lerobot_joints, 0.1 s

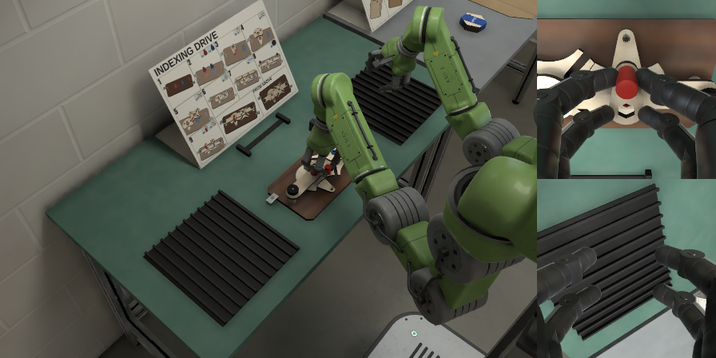R joints 10 -18 82 71 121 140 130, 538 -296 176, 41 -15 -90, 87 -25 43, 46, tips 18 -31 146, 18 31 146, -18 31 146, -18 -31 147. L joints -26 1 78 33 57 -145 -8, 509 -8 80, 1 0 -100, 2 100 0, 10, tips 19 13 145, 18 -13 145, -18 -18 146, -18 18 146. Torso joints 696. Base. Camera 27 742 1114, 42 -47 -78, -75 -66 0
{"right_j1.pos": 9.7, "right_j2.pos": -17.9, "right_j3.pos": 81.5, "right_j4.pos": 70.9, "right_j5.pos": 121.4, "right_j6.pos": 140.0, "right_j7.pos": 130.0, "right_grip.pos": 36, "right_thumb_x.pos": 18.3, "right_thumb_y.pos": -31.3, "right_thumb_z.pos": 146.4, "right_index_x.pos": 18.4, "right_index_y.pos": 30.7, "right_index_z.pos": 146.5, "right_middle_x.pos": -18.4, "right_middle_y.pos": 31.1, "right_middle_z.pos": 146.5, "right_ring_x.pos": -18.4, "right_ring_y.pos": -31.2, "right_ring_z.pos": 146.5, "left_j1.pos": -25.9, "left_j2.pos": 0.9, "left_j3.pos": 78.0, "left_j4.pos": 33.0, "left_j5.pos": 57.1, "left_j6.pos": -144.7, "left_j7.pos": -8.1, "left_grip.pos": 8, "left_thumb_x.pos": 18.6, "left_thumb_y.pos": 12.9, "left_thumb_z.pos": 144.7, "left_index_x.pos": 18.4, "left_index_y.pos": -13.3, "left_index_z.pos": 144.5, "left_middle_x.pos": -18.4, "left_middle_y.pos": -17.9, "left_middle_z.pos": 146.0, "left_ring_x.pos": -18.4, "left_ring_y.pos": 18.4, "left_ring_z.pos": 146.3, "t1.pos": 695.9, "forward.pos": 0.0, "left.pos": 0.0, "turn_left.pos": 0.0}

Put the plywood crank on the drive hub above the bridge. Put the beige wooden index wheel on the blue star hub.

{"right_j1.pos": 9.7, "right_j2.pos": -17.9, "right_j3.pos": 81.5, "right_j4.pos": 70.9, "right_j5.pos": 121.4, "right_j6.pos": 140.0, "right_j7.pos": 130.0, "right_grip.pos": 36, "right_thumb_x.pos": 18.3, "right_thumb_y.pos": -31.1, "right_thumb_z.pos": 146.4, "right_index_x.pos": 18.4, "right_index_y.pos": 30.5, "right_index_z.pos": 146.5, "right_middle_x.pos": -18.4, "right_middle_y.pos": 31.0, "right_middle_z.pos": 146.5, "right_ring_x.pos": -18.4, "right_ring_y.pos": -31.9, "right_ring_z.pos": 146.5, "left_j1.pos": -25.7, "left_j2.pos": 0.8, "left_j3.pos": 77.6, "left_j4.pos": 33.2, "left_j5.pos": 56.9, "left_j6.pos": -144.5, "left_j7.pos": -8.5, "left_grip.pos": 0, "left_thumb_x.pos": 18.6, "left_thumb_y.pos": -1.1, "left_thumb_z.pos": 138.5, "left_index_x.pos": 18.4, "left_index_y.pos": 8.6, "left_index_z.pos": 133.6, "left_middle_x.pos": -18.4, "left_middle_y.pos": 10.1, "left_middle_z.pos": 132.8, "left_ring_x.pos": -18.4, "left_ring_y.pos": -10.3, "left_ring_z.pos": 132.9, "t1.pos": 695.9, "forward.pos": 0.1, "left.pos": 0.0, "turn_left.pos": 0.0}
